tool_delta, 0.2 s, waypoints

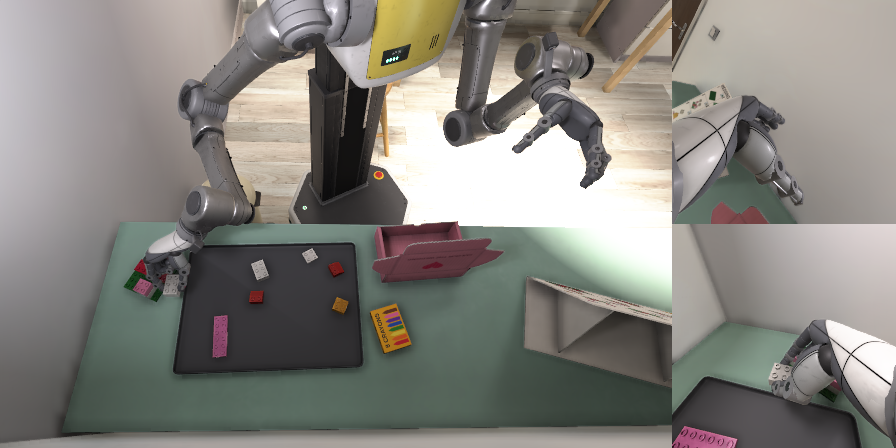R -343 851 261, 0 84 -54, -100 0 1, 14, tips 15 30 134, 16 71 135, 7 48 68, -11 46 60. L 399 502 387, -54 20 -82, -82 10 56, 104, tips 9 10 133, 25 -112 135, 6 -113 135, -11 -113 131. Base. Camera 943, 4 89 45, 100 -5 0

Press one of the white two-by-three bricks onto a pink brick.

R495535496489500518486t502534487i506468486m500500500r500499501 L500500500500500500500 B500500500
